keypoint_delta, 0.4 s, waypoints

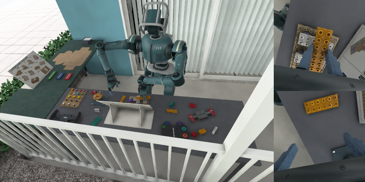R -353 1037 1058, 0 100 0, -33 0 -94, 110. L -68 1053 951, 1 100 1, -1 1 -100, 31. Base. Camera 1129, -9 71 70, 99 13 0

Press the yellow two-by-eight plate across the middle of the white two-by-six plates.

R501500499 L469518513496500531499500470 B500500500
